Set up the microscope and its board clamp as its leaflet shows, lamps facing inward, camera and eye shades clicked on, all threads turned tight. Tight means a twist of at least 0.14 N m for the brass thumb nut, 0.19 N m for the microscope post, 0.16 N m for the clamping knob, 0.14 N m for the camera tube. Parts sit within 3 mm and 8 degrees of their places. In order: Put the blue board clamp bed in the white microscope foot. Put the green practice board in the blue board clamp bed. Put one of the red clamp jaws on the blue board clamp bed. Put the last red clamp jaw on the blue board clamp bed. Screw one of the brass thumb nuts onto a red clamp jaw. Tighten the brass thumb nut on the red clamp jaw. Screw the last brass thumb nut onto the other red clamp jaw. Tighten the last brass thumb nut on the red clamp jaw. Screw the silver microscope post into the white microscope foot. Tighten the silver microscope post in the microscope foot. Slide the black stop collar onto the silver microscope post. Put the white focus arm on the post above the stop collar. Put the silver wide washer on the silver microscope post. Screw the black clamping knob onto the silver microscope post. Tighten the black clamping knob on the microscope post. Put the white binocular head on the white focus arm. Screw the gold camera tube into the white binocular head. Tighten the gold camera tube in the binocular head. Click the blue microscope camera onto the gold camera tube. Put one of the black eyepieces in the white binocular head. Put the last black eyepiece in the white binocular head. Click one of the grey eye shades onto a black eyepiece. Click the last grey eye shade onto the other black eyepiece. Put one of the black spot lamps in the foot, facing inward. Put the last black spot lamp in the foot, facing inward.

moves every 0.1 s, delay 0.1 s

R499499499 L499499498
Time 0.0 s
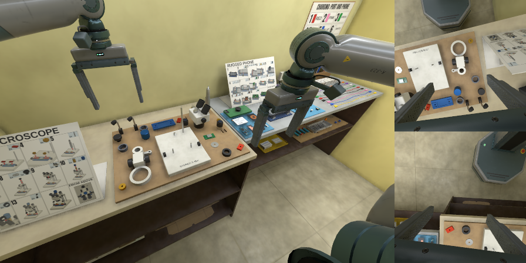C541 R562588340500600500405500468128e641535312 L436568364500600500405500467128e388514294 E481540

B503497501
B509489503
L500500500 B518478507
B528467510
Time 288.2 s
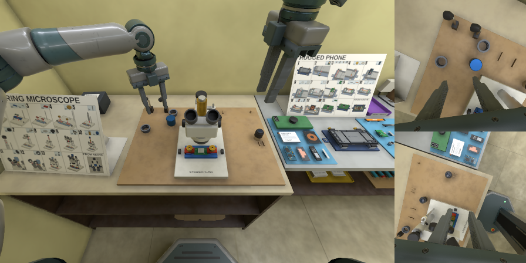C548 R556564335499600500520500402039e625485285 L464609377500600499581501559060e394538328 E500548

R567511488500493499500 L520537524502485500500
R561511488500493499500e550546478 L512532514501489500500
R551509490500494499500e540541482 L505522506501493499500
R540507492500495499500
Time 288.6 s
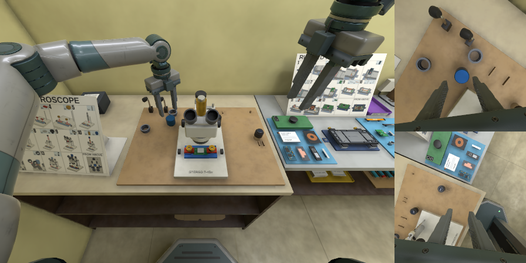C548 R575568332499600500527500404039e642500277 L469620383499600499572501569060e401544332 E500548

R525504495
hold
L499499499501500500500
hold
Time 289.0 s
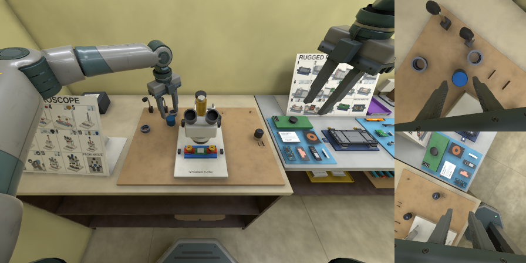C548 R582569331499600500530500405039e646505274 L469621384500600500571500570060e401545332 E500548

hold
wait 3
R498499499 L498499499
hold
R498499499
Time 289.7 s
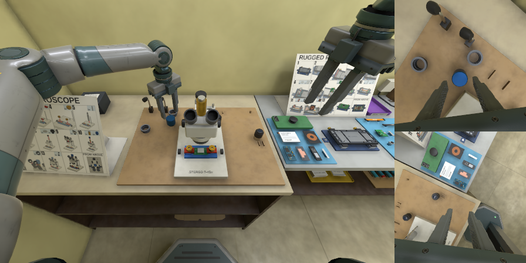C548 R582569331500600500530500405039e646504274 L469621383500600500571500570060e401545332 E500548

L498500499
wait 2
L499499499
L499500499
L499507499
L499516500
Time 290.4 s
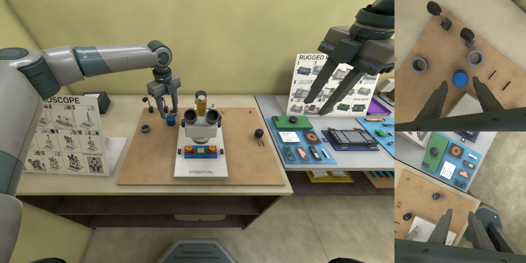C548 R582569331500600500530500405039e646504275 L469621383500600500571500570060e401546332 E500548

L499524500
L499528499e503516502
L499526499e505513503
L499521499
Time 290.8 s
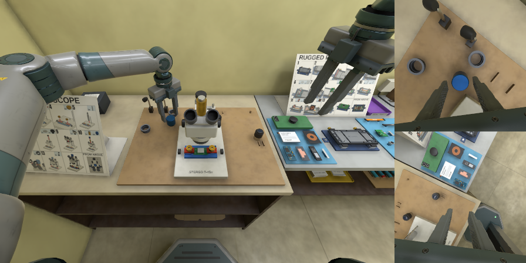C548 R582569331500600500530500405039e646504275 L469629384500600500571500570060e401550332 E500548

L499513499
L500507499
hold
hold
